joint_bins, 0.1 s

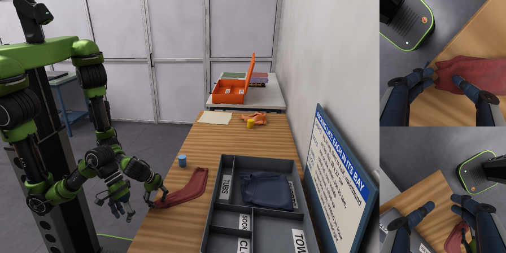R joints -4 -6 139 -18 -95 -160, 421 -234 192, 0 0 -100, -91 42 0, 30, tips 0 -24 145, 12 23 147, -12 23 146. L joints -40 -1 102 -42 -90 -106, 430 33 21, 4 4 -100, 79 61 5, 35, tips 0 27 145, 12 -25 146, -12 -25 147. Torso joints 648. Base. Camera 839 -819 849, -23 88 -42, 97 24 -5

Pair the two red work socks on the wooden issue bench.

128 128 128 128 128 128 61 128 128 128 128 128 128 128 128 128 128 128 128 128 128 128 70 128 128 128 128 128 128 128 128 128 128 128 128 128
